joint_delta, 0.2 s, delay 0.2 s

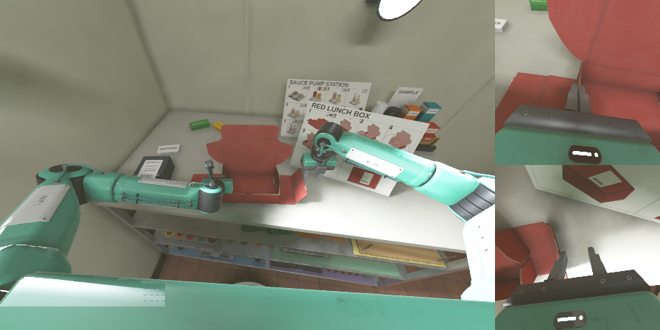R joints 69 46 -76 106 -106 94 -125, 559 -234 69, 0 -4 -100, 3 -100 4, 42. L joints 67 40 -101 124 3 -84 98, 562 134 45, 83 2 -56, 2 -100 0, 2. Torso joints 688. Base. Head 3 47. Camera 130 2 599, 68 4 -74, 5 -100 0

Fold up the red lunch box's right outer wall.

R448472522491517405507501 L492495493492480500508498 T499 B500500500
